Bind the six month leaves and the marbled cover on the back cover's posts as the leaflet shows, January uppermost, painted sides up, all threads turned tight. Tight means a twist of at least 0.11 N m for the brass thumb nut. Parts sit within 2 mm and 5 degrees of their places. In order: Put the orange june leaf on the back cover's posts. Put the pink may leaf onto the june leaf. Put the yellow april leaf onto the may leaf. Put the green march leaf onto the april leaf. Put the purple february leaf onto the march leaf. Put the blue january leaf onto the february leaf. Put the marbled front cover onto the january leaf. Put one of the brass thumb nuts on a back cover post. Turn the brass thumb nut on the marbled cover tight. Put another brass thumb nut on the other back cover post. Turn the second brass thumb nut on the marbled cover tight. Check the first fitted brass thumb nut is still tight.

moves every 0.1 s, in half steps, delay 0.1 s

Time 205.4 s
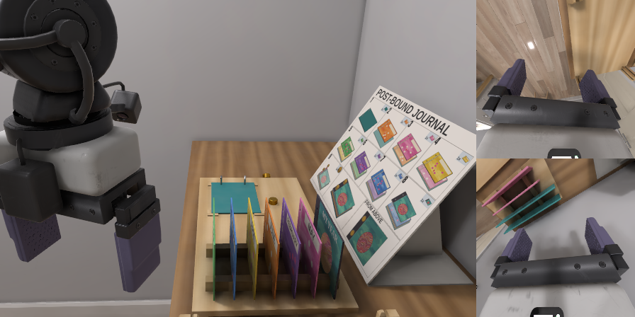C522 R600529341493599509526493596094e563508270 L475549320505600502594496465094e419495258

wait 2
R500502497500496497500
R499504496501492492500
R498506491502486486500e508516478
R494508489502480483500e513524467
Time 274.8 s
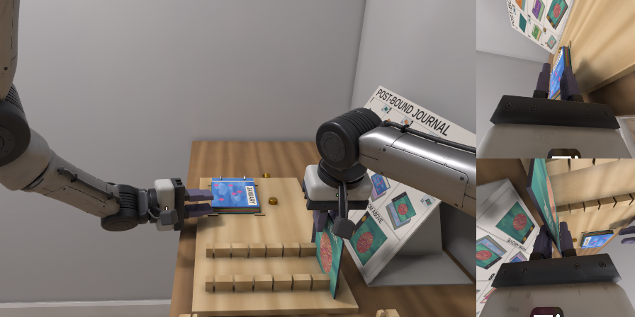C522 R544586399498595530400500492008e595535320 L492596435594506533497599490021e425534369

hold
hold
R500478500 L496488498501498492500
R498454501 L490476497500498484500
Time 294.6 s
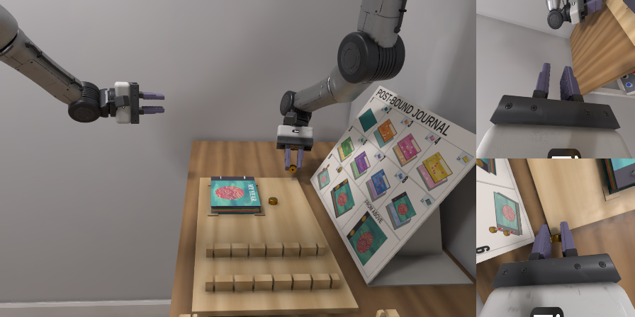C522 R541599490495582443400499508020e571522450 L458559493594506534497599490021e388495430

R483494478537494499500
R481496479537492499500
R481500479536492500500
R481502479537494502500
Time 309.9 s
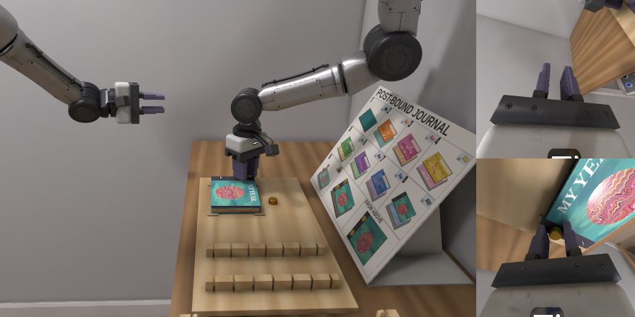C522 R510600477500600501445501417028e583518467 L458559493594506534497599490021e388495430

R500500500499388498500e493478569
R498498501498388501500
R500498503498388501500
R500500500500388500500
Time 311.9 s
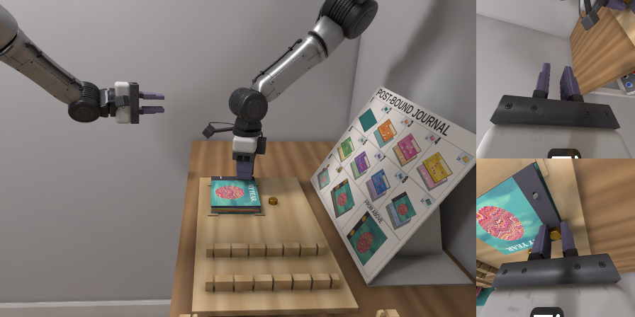C522 R510600477500600500514500599020e568501500 L458559493594506534497599490021e388495430

hold
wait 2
R499500498500546500500
R499500498500594500500
R500500497500614500500
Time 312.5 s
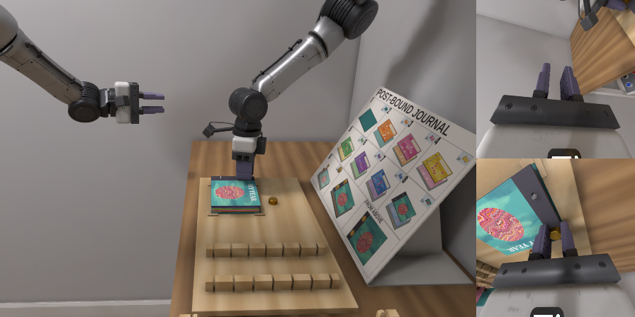C522 R510600477500600500535500594020e572504496 L458559493594506534497599490021e388495430

R500500500500612500500
R500500500500612500500
R500500500500614500500
R500500500500614500500
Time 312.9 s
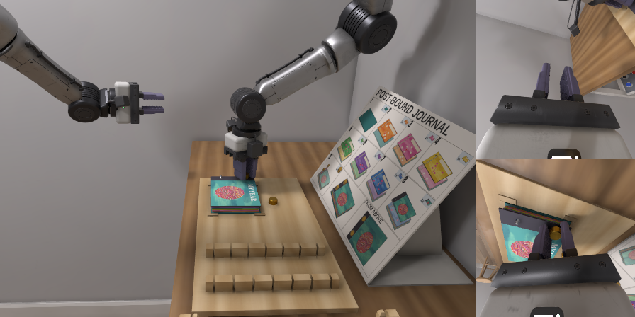C522 R510600477500600500593500537020e579511485 L458559493594506534497599490021e388495430

R500500500500612500500
R500500500500612500500
R499500498500612500500
R499500498502612499500
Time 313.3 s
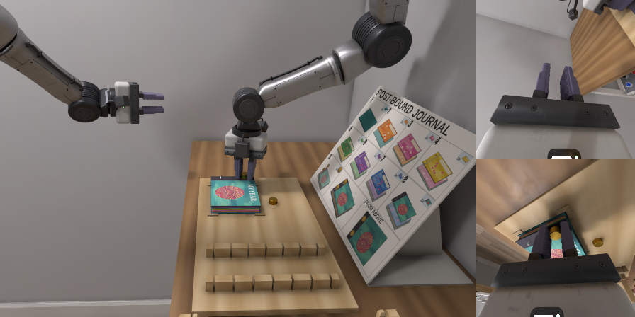C522 R510600477500600500589500455020e583516472 L458559493594506534497599490021e388495430

R499500498502612499500
R499500498500612500500
R499500498500612500500
R499500498500612500500
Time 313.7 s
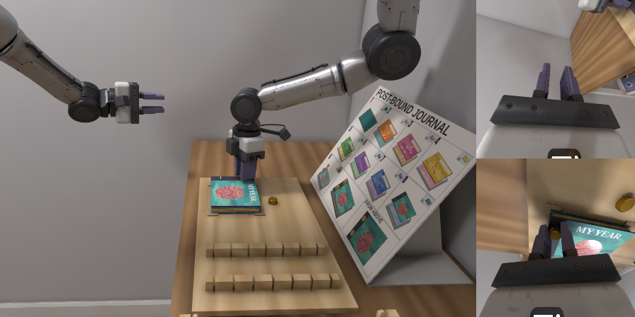C522 R511600477500600500517500401020e582520458 L458559493594506534497599490021e388495430

R499500498500612500500
R499500498501612502500
R497500500501612502500
R497500500500612500500
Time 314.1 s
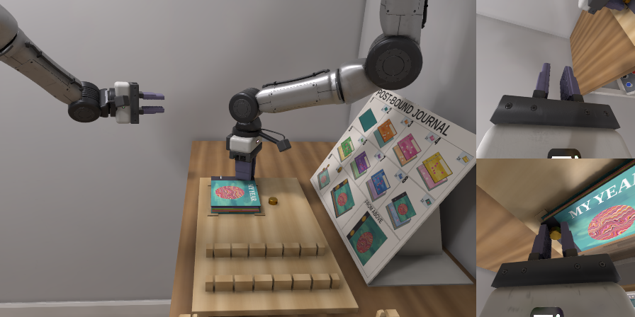C522 R511600477500600500447500415020e578522443 L458559493594506534497599490021e388495430

R497500500500612500500e464502442
R497500500500612500500
R497500500500612500500
R497500500500612500500
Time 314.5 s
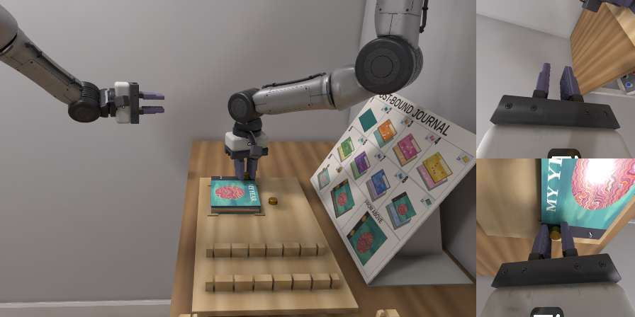C522 R511601477500600500402500482020e569522430 L458559493594506534497599490021e388495430

R497500500500612500500
R498500501500612500500
R500500500500612500500e441484457
R499500498500612500500e459488474
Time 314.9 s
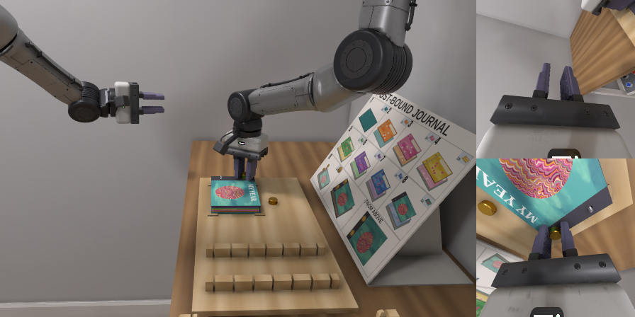C522 R511601477500600500428500569020e557519419 L457559493594506534497599490021e388495430

R499500498500612500500e479492489
R498500501500612500500e493498498
R499500498500612500500e500500500
R499500498500614500500e499500498
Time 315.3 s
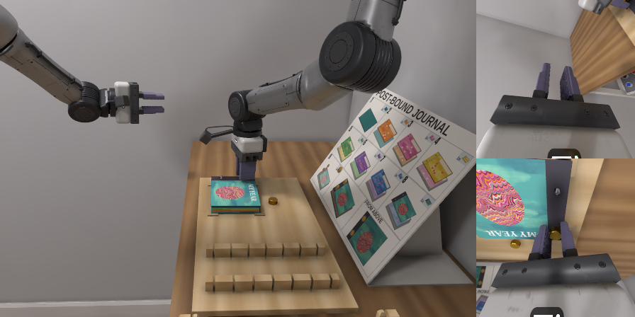C522 R511601477500600500492500600020e554518418 L458559493594506534497599490021e388495430

R498500501500606500510e501500502
R498500501500574500507e500500500
R498500501500536500500
R500500500500512500500
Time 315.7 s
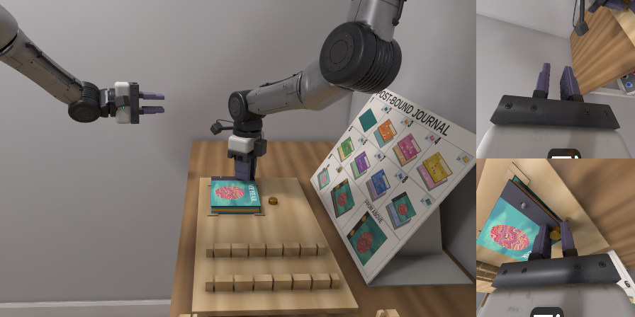C522 R511601477500600500553500585024e553518418 L458559493594506534497599490021e388495430

R500500500
hold
hold
hold
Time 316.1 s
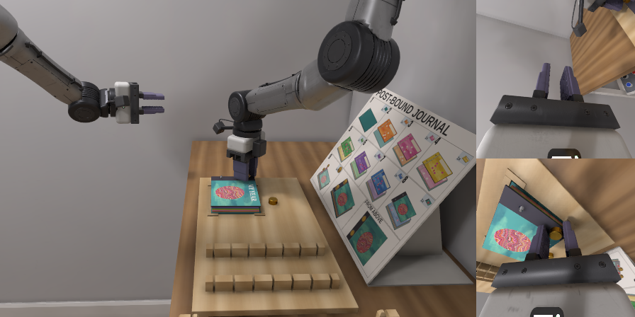C522 R510601477500600500555500583027e553518417 L458559493594506534497599490021e388495430

hold
R500500500500454500500
R500500500500408500500e556516535
R503500500500390500500
R500500500500388500500e563516552
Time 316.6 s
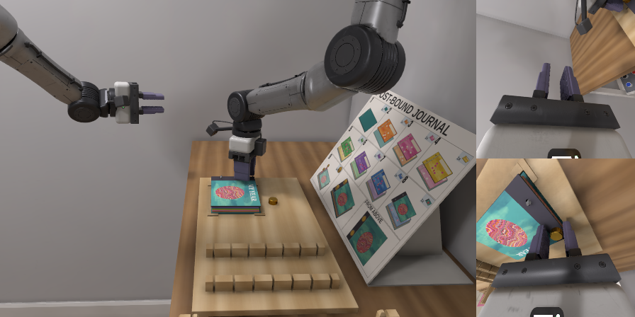C522 R510601477500600500516500599027e562520423 L458559493594506534497599490021e388495430

R497500500500386500500
R501500502500388500500
R500500500498388501500e549504563
R500500500498388501500
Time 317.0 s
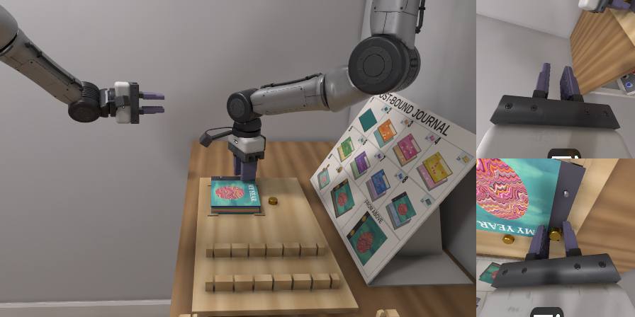C522 R510601477500600500437500578027e573523435 L458559493594506534497599490021e388495430

R501500502500388500500
R500500500500388500500e531496569
R500500500500388500500
R501500502498388501500
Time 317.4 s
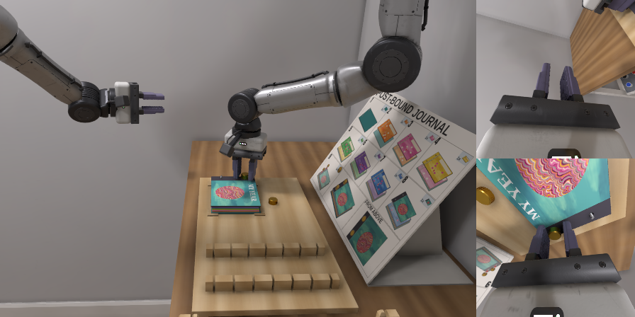C522 R510601477500600501400500505027e580522450 L458559493594506534497599490021e388495430

R500500500497388500500
R500500500499388498500e510486571
R500500500500388500500
R500500500500388500500
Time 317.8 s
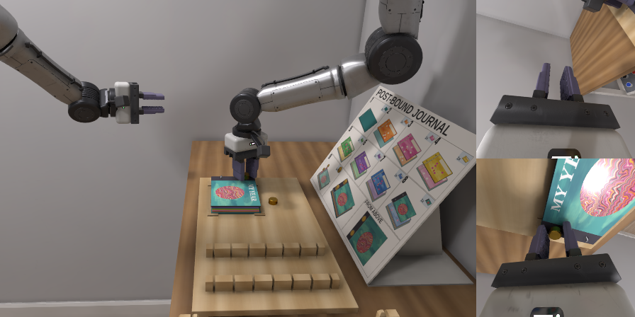C522 R510601477500600500429501430027e583519464 L458559493594506534497599490021e388495430

R500500500500388500500
R498500501498388501500e492476567
R500500503499388498500
R500500503500390500500
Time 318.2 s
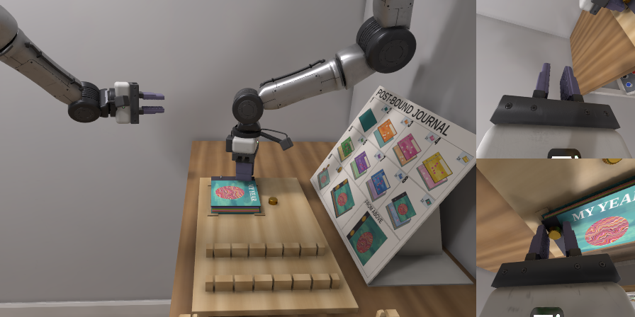C522 R510601477500600500515500401027e581514478 L458559493594506534497599490021e388495430

R499500498500388500500
R499498498500388500500e477472561
R498498501499388498500
R501500502499388498500
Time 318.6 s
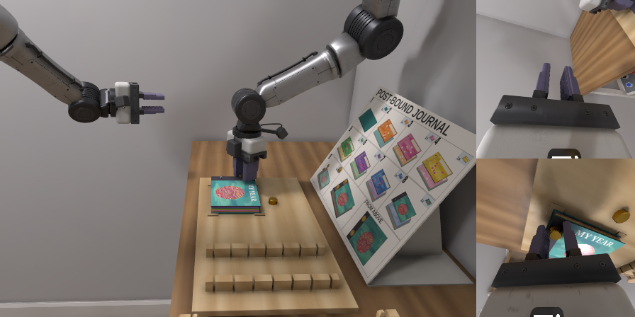C522 R510601477500600501577501436027e577508490 L458559493594506534497599490021e388495430

R500500500498388501500
R500500500498388501500e470472539
R500498500500388500500e480484520
R500500500500388500500e492494506
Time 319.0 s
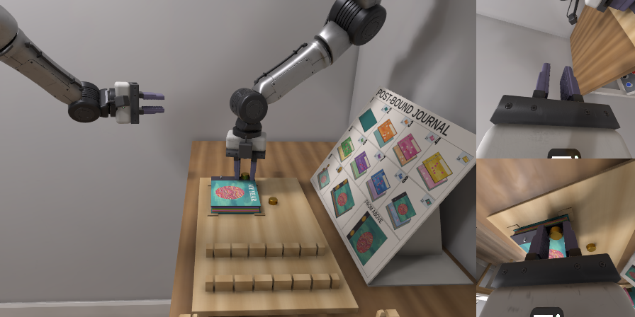C522 R510601477500600500599500514027e571503498 L458559493594506534497599490021e388495430

R500500497500388500500e497500502
R500500500500388500500e498500501
R498500501500388500500e498500501
R498500501500394500486e491494507
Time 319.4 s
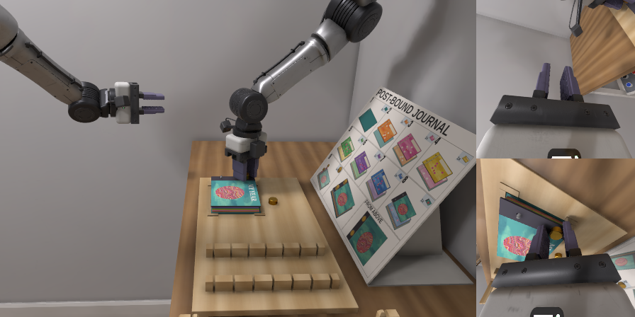C522 R510601477500600500557500582027e570503498 L458559493594506534497599490021e388495430

R500500500500426500500
R500500500500464500500
R500500500500488500500
hold
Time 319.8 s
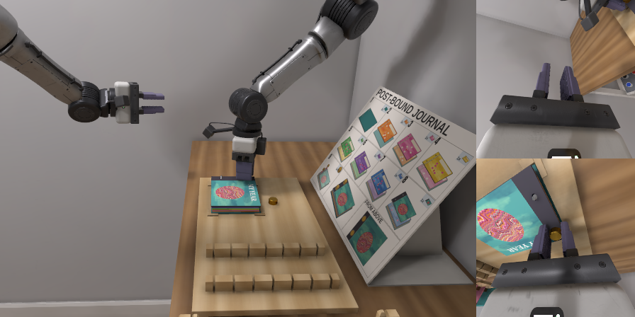C522 R510601477500600500514500599020e568501500 L458559493594506534497599490021e388495430

hold
hold
hold
R500500500500546500500
R500500500500592500500
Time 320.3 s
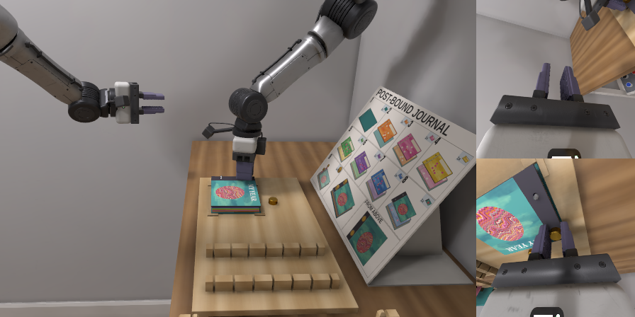C522 R510601477500600500526500597020e569502499 L457559493594506534497599490021e388495430

R502500499500612500500
R500500497500614500500
R499500498500614500500
R499500498500612500500
